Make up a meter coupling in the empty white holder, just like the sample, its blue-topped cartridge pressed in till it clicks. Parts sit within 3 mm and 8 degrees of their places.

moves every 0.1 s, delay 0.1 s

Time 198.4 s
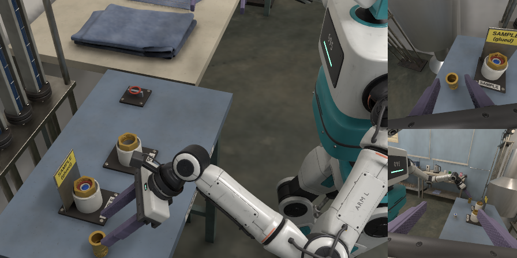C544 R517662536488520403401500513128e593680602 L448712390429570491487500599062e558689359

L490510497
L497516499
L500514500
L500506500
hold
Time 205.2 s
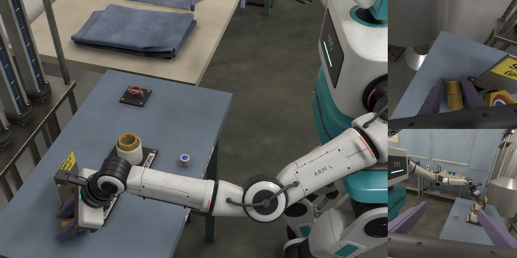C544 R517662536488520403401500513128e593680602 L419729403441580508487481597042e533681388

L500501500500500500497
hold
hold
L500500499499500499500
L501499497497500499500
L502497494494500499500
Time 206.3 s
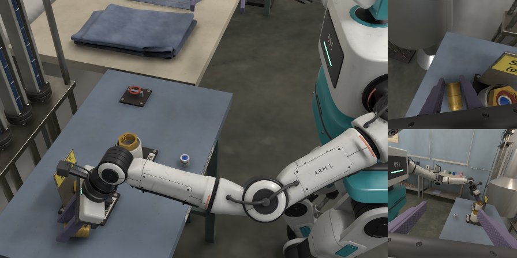C544 R516662536488520403401500513128e593680602 L421725399443582496487495599038e533680386

L514489499
L516490501
L518492502
L518496503
L517499503
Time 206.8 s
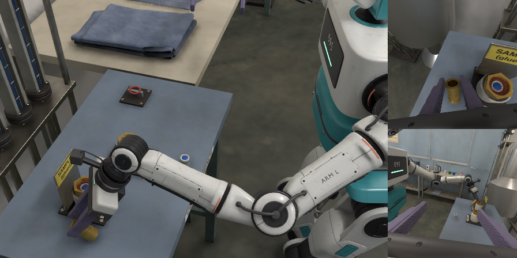C544 R517662536488520403401500513128e593680602 L430719398443582492487500599038e537682379

L515501502
L512503501
L507503500e505506498
L504502500
L502502501
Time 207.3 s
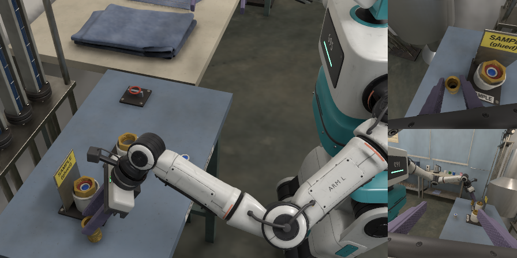C544 R517662536488520403401500513128e593680602 L437719399443582493487500599038e541685374

hold
hold
hold
L499501501500501500514
hold
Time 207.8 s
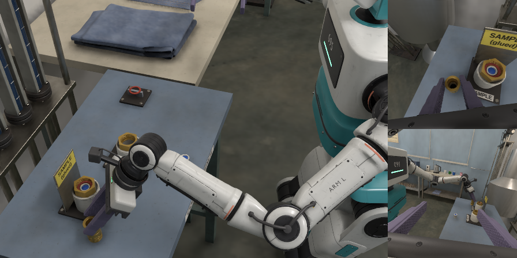C544 R517662536488520403401500513128e593680602 L438719399443582492487500599038e541686374

L499501501500500500500
hold
hold
hold
L500499499500501503500
L500497499499502509500
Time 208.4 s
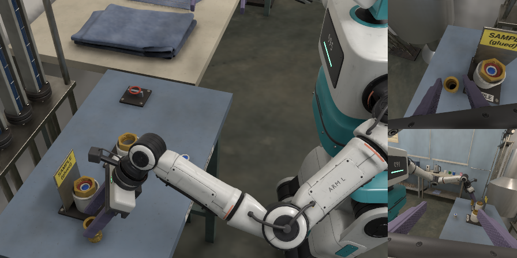C544 R517662536488520403401500513128e593680602 L437720399443582493487500599052e541686375

L500496499498503512500
L500495500498504513500
L500496500499503510500
hold
L500500500500500501500
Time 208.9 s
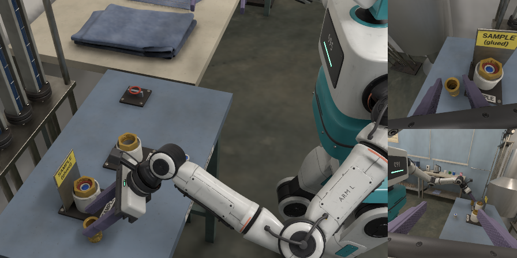C544 R517661536488520403401500513128e593680602 L438718399428569494493500600052e550690368

hold
L500500500500500500476
hold
hold
hold
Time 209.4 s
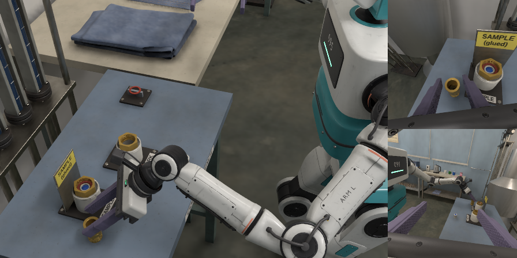C544 R517662536488520403401500513128e593680602 L437717399427569494493500600048e550691368

hold
hold
L502495502500501500500
L505486505500502500500
L513478512500504500500
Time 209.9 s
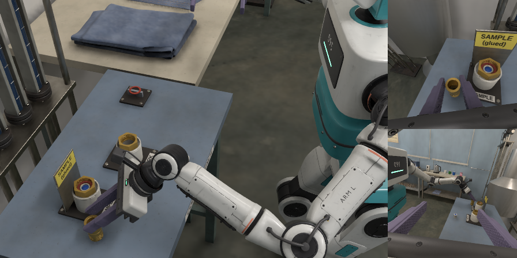C544 R516662536488520403401500513128e593680602 L438716400428569495494500600037e550690367

L525477523500508500500
L532479532500511500500
L532480537500512500500
L525480542500513500500
L514479546500513500500
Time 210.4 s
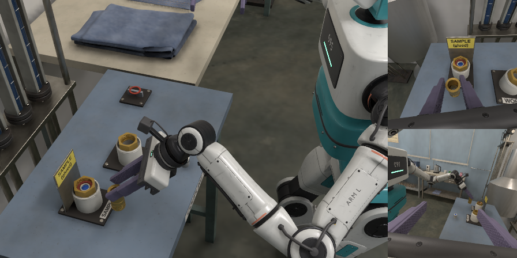C544 R517662536488520403401500513128e593680602 L453704415428569508511501599037e552689363

L504478546501512500500
L497480543501511500500
L493484535500508500500
L493488525500505500500
L496492515500503501500
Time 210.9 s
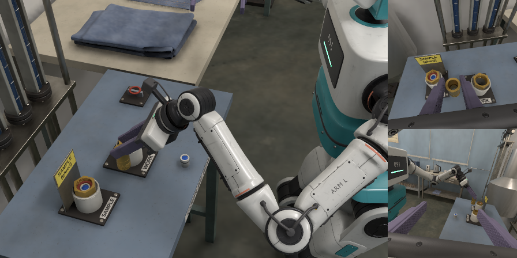C544 R516662536488520403401500513128e593680602 L453694438431569522530500595037e543685372

L498496505
hold
hold
hold
L501500514
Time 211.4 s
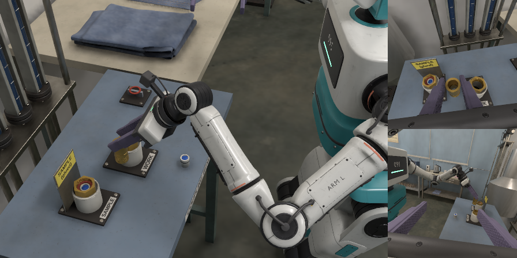C544 R516662536488520403401500513128e593680602 L452693440431569523532500595037e541685375

L502500528500500499500
L502501537
L501501539500500499500
L501504531
L501507521
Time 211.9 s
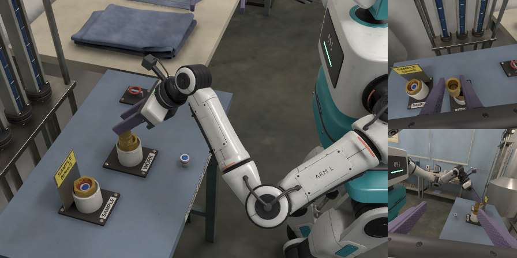C544 R516662536488520403401500513128e593680602 L453694457432570523532500595037e535684385

L501511511
L501514503
L500514499
L500514499
L501515500
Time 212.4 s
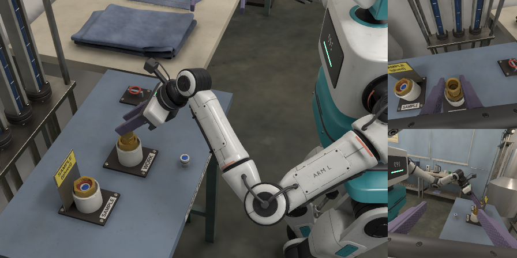C544 R516662536488520403401500513128e593680602 L453701461432570523532500595037e536687389

L501517501
L500517500
L500513499
L501508500
L500502500
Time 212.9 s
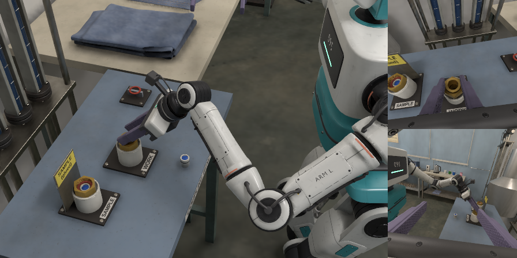C544 R516662536488520403401500513128e593680602 L454710461432570523532500595037e538691388

L500499500
hold
hold
hold
L500499500500500500512
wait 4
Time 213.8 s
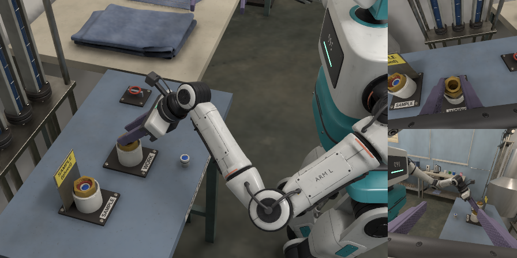C544 R516662536488520403401500513128e593680602 L453710461432570523532500595046e538691388

hold
L504499499500501500500
L510495499500502500500
L519495497500503499500
L530500495500505499500
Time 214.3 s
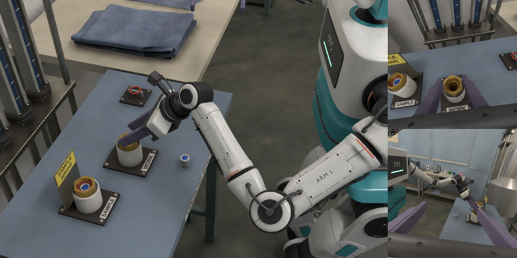C544 R517662536488520403401500513128e593680602 L456708460432570524533500594049e539691386

L538506494500507499500
L542509494499508499500
L543510493499508499500
L543512494500508499500
L540511494500508499500
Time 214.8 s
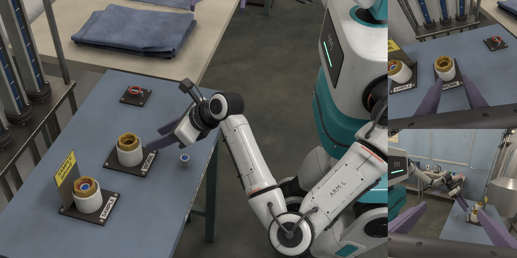C544 R517662536488520403401500513128e593680602 L476711457437571532545500589049e548695374

L535509495500507499500
L528508496499505499500
L520506497499503499500
L512503498500502499500
hold
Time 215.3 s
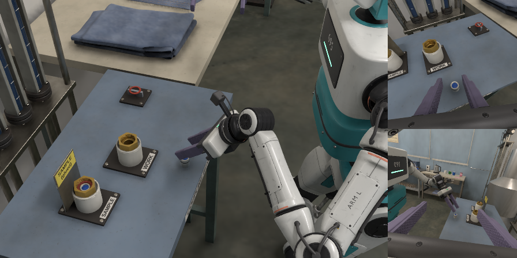C544 R517662536488520403401500513128e593680602 L494716454441571538554500584049e559696363

hold
hold
hold
L495509504
L490517506
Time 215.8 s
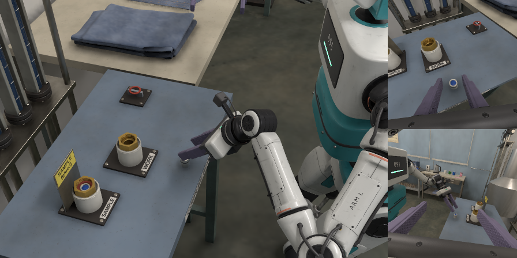C544 R517662536488520403401500513128e593680602 L495716454442572539555500583049e559695362

L491519505
L495517503
L498510502
L499504501
hold
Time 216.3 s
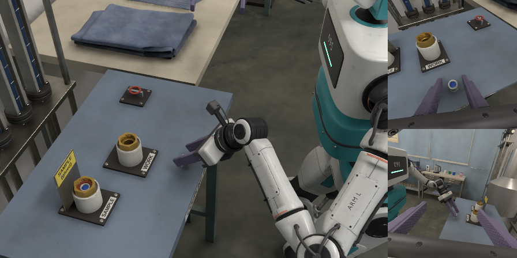C544 R517662536488520403401500513128e593680602 L491724456442572539555500583049e560699365

hold
L501500500500500500465
hold
hold
hold
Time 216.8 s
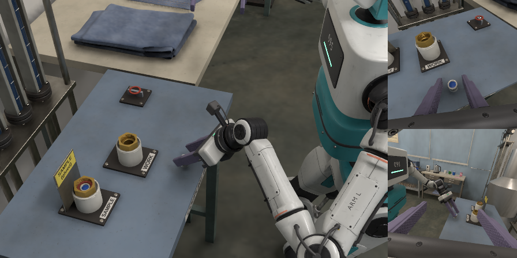C544 R517662536488520403401500513128e593680602 L491725456442572539555500583048e561699365

hold
hold
L499499499
L497492500500499500500
L494483501500497500500
L485476502500495500500
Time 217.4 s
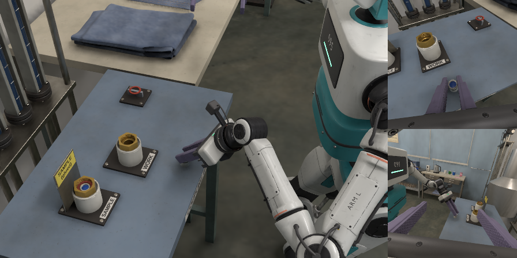C544 R517662536488520403401500513128e593680602 L491723456442571538555500584023e560699365

L476472504500492500500
L470470504500490500500
L468471504500489500500
L471474504500490500500
L475478504500492501500
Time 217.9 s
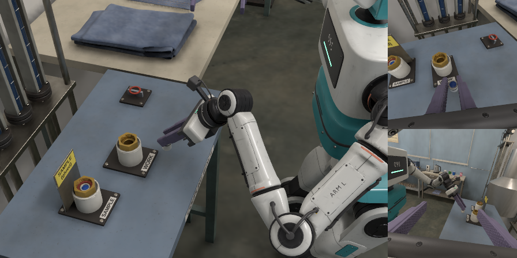C544 R517662536488520403401500513128e593680602 L477708458437572529541499591023e546695377

L481484503500495501500
L487489502500497501500
L493494501500498501500
hold
hold
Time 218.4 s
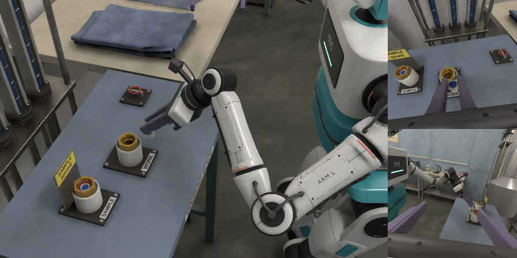C544 R517662536488520403401500513128e593680602 L468700460434571523532500595023e539690385

hold
L490501500
L479501501
L473502501
L472503501
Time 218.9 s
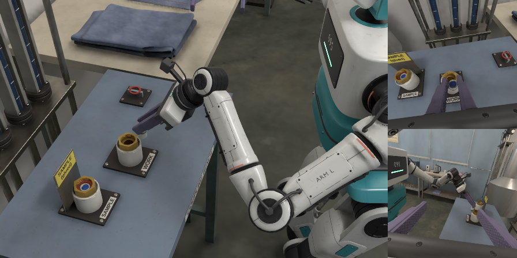C544 R517662536488520403401500513128e593680602 L462701460434572522532500595023e538689386

L479506501
L488510501
L495511500
L499511500500500500500
L500510500
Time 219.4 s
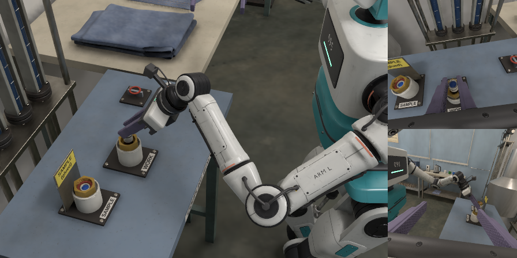C544 R517662536488520403401500513128e593680602 L454705460434571523532500595023e536689389

L500509500
L500508500
L500507500
L500504500
hold
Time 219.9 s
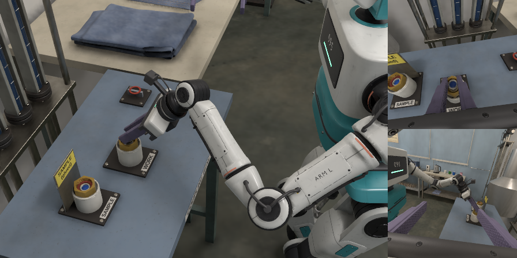C544 R517662536488520403401500513128e593680602 L454710460434571523532500595023e538691388

hold
L500500500500500500514
hold
hold
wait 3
L500497500
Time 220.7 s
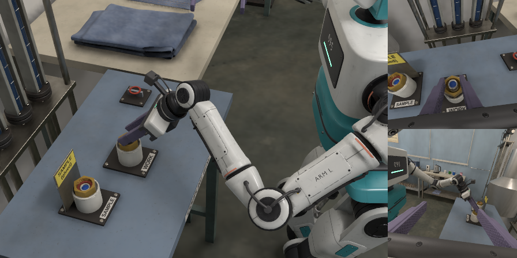C544 R517662536488520403401500513128e593680602 L454710460434571523532500595037e538691388

L500491500
L500490500500500500463
L500495500
hold
hold
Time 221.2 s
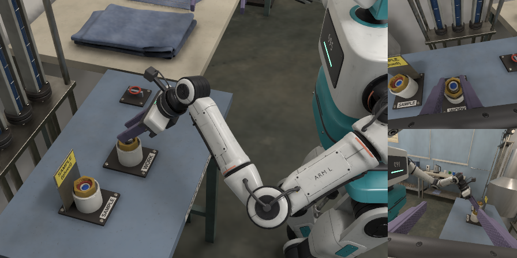C544 R517662536488520403401500513128e593680602 L454707460434571523532500595037e537690388

hold
hold
L500503500
L500508500
L500511500
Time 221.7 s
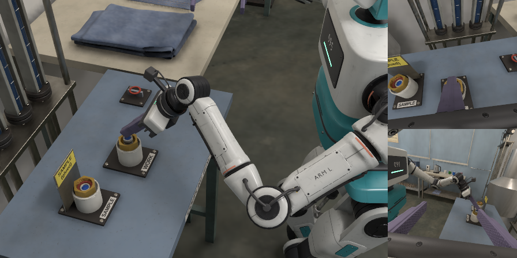C544 R517662536488520403401500513128e593680602 L454707460434571523532500595000e537690388

L500512500
L501516499
L501518499
L502519499
L503523498
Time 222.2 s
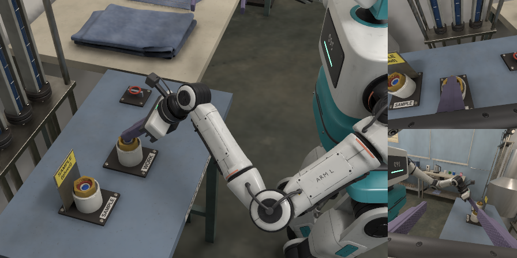C544 R517661536488520403401500513128e593680602 L454711461432570523532500595000e539692388

L503527497
L502523497
L503524497
L503525497
L502525497
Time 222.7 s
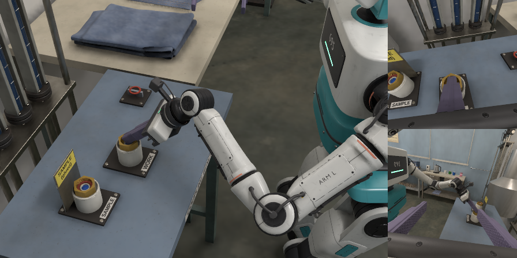C544 R517661536488520403401499513128e593680602 L454713461431568524532500595000e541694387

hold
hold
L500512497
R496502500500501499460 L499499498
R490507499501503499460 L496486497498502496500
R484513497503507498460 L494473493499506499540
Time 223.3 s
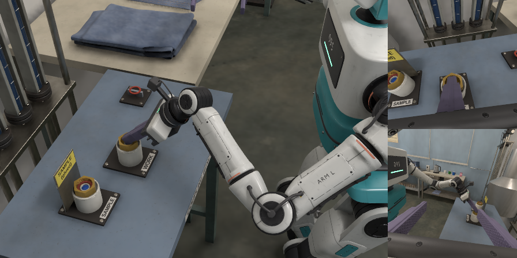C544 R516662536487520403401500513128e593680602 L454713460433570523532500595000e539693387

R478520495504511497500 L491469485500511499540
R473525495505514496500 L487471479500515499540
R471526495506516495460 L485474477500517500540
R472525495506516495470 L486477479500516500540
R473524495505516495500 L489481483501511500526
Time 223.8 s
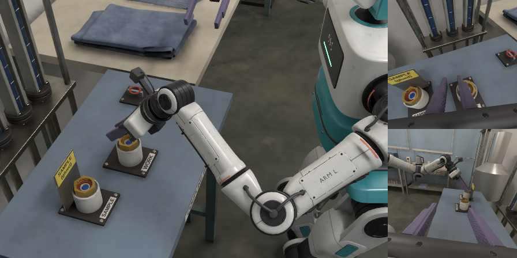C544 R504673534469530410406505534071e595680602 L448698452441572536553500585036e537682380

R474523496506517495500 L492487488501507500500
R475523496506517495500 L495494493
R475522496506516495500
R475522497506516495500 L500500500
R476521497506516495500
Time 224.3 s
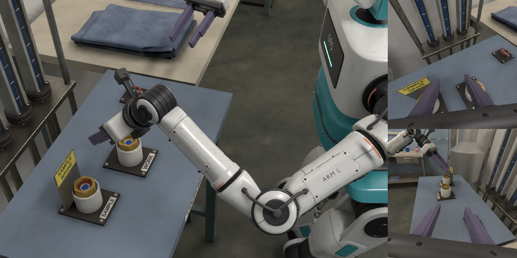C544 R489686531447543427422508561060e594677603 L444691446446571544562499578062e536678378

R476521496506516495500
R475522496506516495500 L500501500
R475523496505517495500
R474523496505517495500
R473524496506516495500
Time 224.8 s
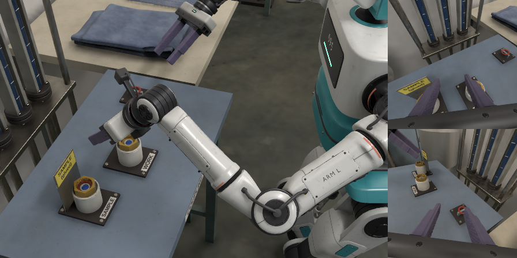C544 R475699529433556451445507583060e583680599 L444692446445571544562500578062e536678378

R472525496506516495500
R473524496506516495500
R474523496505514496500
R479519497504511497500
R486514498503507498500
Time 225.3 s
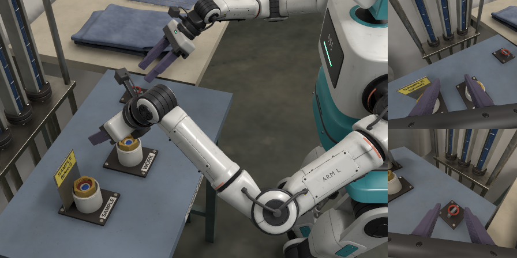C544 R460712527428566477471502596060e566690585 L444692446445571544562500578062e536678378

R493507499
R498503500501501499500
hold
hold
R494508499
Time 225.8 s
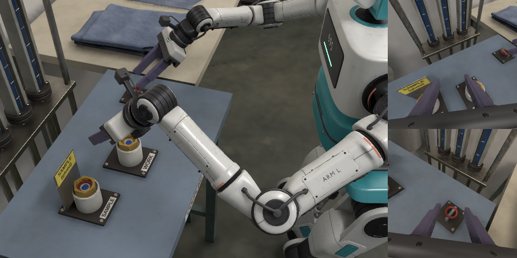C544 R456716527429568484478500597060e562691580 L444692446445571544562500578062e536678378

R488516497
R489518497
R493516499
R497510500499500501500
R500504500
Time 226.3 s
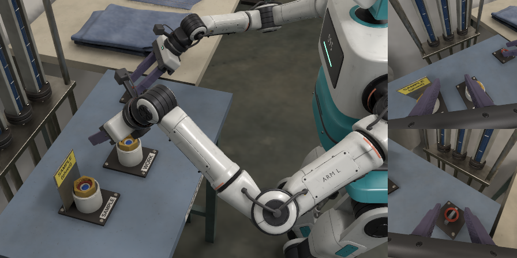C544 R452723526429569484478500597060e561694577 L444692446445571544562500578062e536678378

hold
R500500500
R500500500500500500468
R500500500
hold
hold
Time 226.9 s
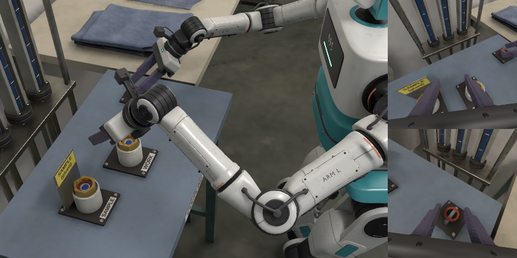C544 R452724526428568483478500597049e561694577 L444692446445571544562500578062e536678378

hold
hold
R500499499
R500492496
R501484490500498500500
R502482477500495500500
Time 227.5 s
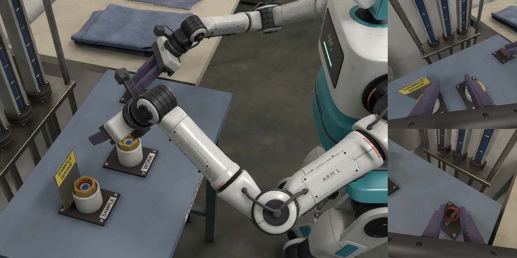C544 R452721525428568483477500597037e561694577 L444692446445571544562500578062e536678378

R503484464500492500500
R504486456501491500500
R505488454500490500500
R504489453500489500500
R504489453500488500500
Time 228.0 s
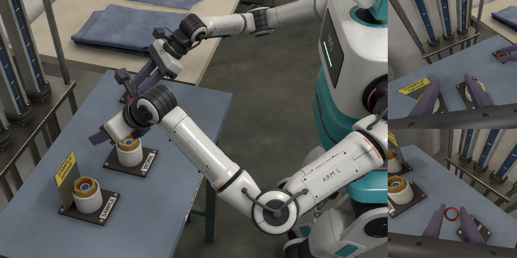C544 R453713503432568472462500592037e553692570 L444692446445571544562500578062e536678378

R505490453500488500500
R504490454499489500500
R504491459499491500500
R504492465500493500500
R503494474500495500500
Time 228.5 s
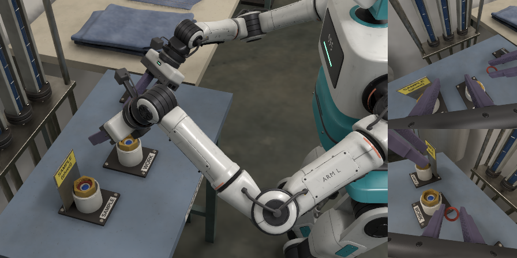C544 R455708478439568459444500583037e545689559 L444692446445571544562500578062e536678378

R502496482500497500500
R501497491
R500499497
hold
hold
R499501492
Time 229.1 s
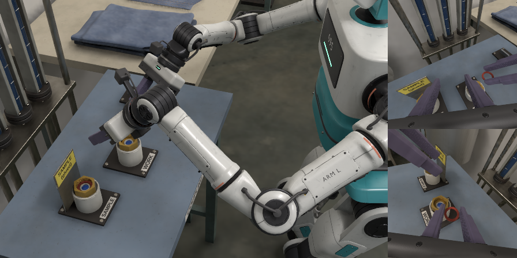C544 R456706471441568457441500581037e542688553 L444692446445571544562500578062e536678378

R498501483
R497501477
R497502476
R497504481
R498506487
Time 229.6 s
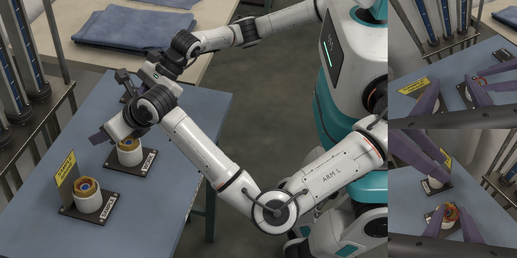C544 R455707462441568457441500581037e539687546 L444692446445571544562500578062e536678378

R499506493
R500506498
hold
hold
hold
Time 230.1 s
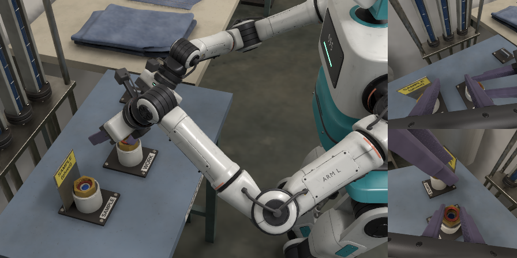C544 R454710459441568457441500581037e539688543 L444692446445571544562500578062e536678378

R500500500500500500511
hold
hold
hold
R501495501
R504486503
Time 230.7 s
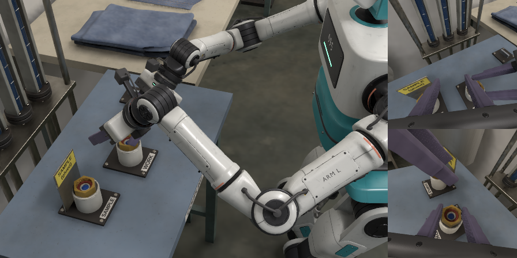C544 R454710459441568457441500581048e539688543 L444692446445571544562500578062e536678378

R509476507500500500540
R516469512500500500540
R519466515500500500521
R518468515
R516475512
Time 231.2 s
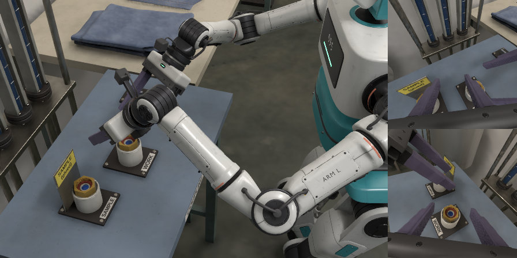C544 R460696463440568457441500581090e538684549 L444692446445571544562499578062e536678378

R512482508
R507489505
hold
hold
hold
